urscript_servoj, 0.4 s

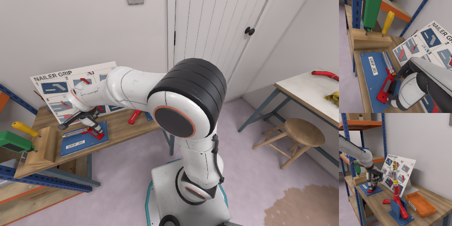R joints -45 9 109 -9 35 -7, 458 431 53, -8 -5 -100, 72 69 -10, 32, tips 21 30 177, 21 102 178, 9 64 89, -14 60 80, -31 60 72. Torso joints 315. Base. Camera 13 135 615, 59 -18 -78, -29 -96 0
servoj([-0.7854, 0.1654, 1.9036, -0.1506, 0.6038, -0.1271])
rq_move(196)
set_thumb([0.021, 0.030, 0.177])
set_index([0.021, 0.102, 0.178])
set_middle([0.009, 0.064, 0.089])
set_ring([-0.014, 0.060, 0.080])
set_little([-0.031, 0.060, 0.072])
set_torso([0.315])
set_base([0.000, 0.000, 0.0000])

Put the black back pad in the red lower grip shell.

servoj([-0.7885, 0.1116, 2.0114, -0.1312, 0.4350, -0.0554])
rq_move(224)
set_thumb([0.022, 0.042, 0.175])
set_index([0.023, 0.090, 0.176])
set_base([0.000, 0.000, -0.0001])
